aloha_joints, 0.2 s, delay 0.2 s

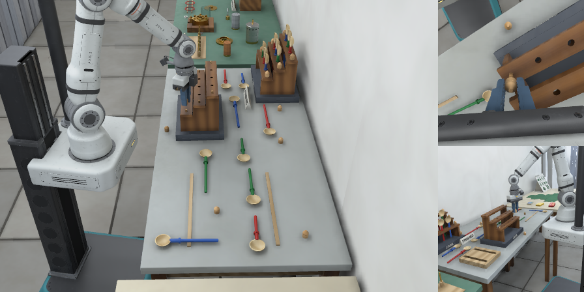R joints -38 8 128 0 44 52, 356 232 1015, 0 -1 -100, 24 97 -1, 18. Torso joints 517. Base. Camera 722 -1274 1969, -12 79 -60, 99 16 0
[-0.664, 0.139, 2.234, -0.005, 0.776, 0.912, 0.16, 0.517, 0.000, 0.000, 0.000]

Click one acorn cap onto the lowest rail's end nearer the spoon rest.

[-0.661, 0.151, 2.250, 0.003, 0.740, 0.902, 0.00, 0.517, 0.000, 0.000, 0.000]
